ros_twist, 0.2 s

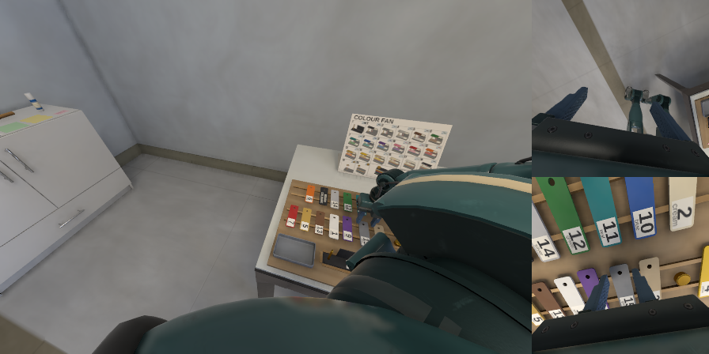R 208 -581 45, -1 0 -100, -79 -62 0, 41. L 405 339 400, 0 0 -100, 0 -100 0, 110. Base. Head -35 41. Camera 99 -48 613, 62 -43 -66, -57 -82 0

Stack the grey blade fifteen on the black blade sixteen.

right_twist: {linear: {x: 0.003, y: -0.010, z: -0.051}, angular: {x: 0.00, y: 0.00, z: 0.00}}
right_gripper: {position: 0.041}
left_twist: {linear: {x: 0.000, y: 0.000, z: 0.000}, angular: {x: 0.00, y: 0.00, z: 0.00}}
left_gripper: {position: 0.110}
cmd_vel: {linear: {x: 0.000, y: 0.000}, angular: {z: 0.00}}
head: {pan: 0.00, tilt: 0.00}
